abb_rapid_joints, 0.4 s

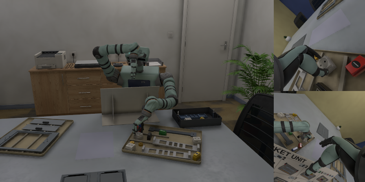R joints 158 50 -86 99 -113 108 -133, 486 3 348, 0 0 -100, 100 0 0, 81, tips 13 -10 103, 18 89 104, 3 90 105. L joints 88 28 -31 57 84 -84 14, 740 61 47, 0 -1 -100, -72 69 0, 26, tips 13 -13 105, 13 -67 106, 5 -37 62. Torso joints 88. Base. Camera 2015 209 742, -94 -12 -31, -12 99 0
T_ROB_R: MoveAbsJ [157.7,50.0,-86.3,98.6,-112.6,107.9,-133.1], vmax, fine, tool0;
T_ROB_R: g_MoveTo 80.6;
T_ROB_R: Set_thumb [12.6,-10.4,103.3];
T_ROB_R: Set_index [17.8,89.0,104.3];
T_ROB_R: Set_middle [3.4,89.6,105.3];
T_ROB_L: MoveAbsJ [88.2,28.1,-31.4,57.1,83.5,-84.3,13.7], vmax, fine, tool0;
T_ROB_L: g_MoveTo 26.5;
T_ROB_L: Set_thumb [13.1,-12.6,104.5];
T_ROB_L: Set_index [13.0,-66.8,105.8];
T_ROB_L: Set_middle [5.2,-36.7,62.1];
Set_torso [88.3];
Set_base [0.0,0.0,0.0];

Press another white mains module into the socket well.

T_ROB_L: MoveAbsJ [87.6,27.9,-31.5,56.9,83.0,-83.5,13.1], vmax, fine, tool0;
T_ROB_L: g_MoveTo 31.4;
T_ROB_L: Set_thumb [13.0,-9.1,104.5];
T_ROB_L: Set_index [12.9,-69.7,105.7];
T_ROB_L: Set_middle [5.2,-36.7,62.9];
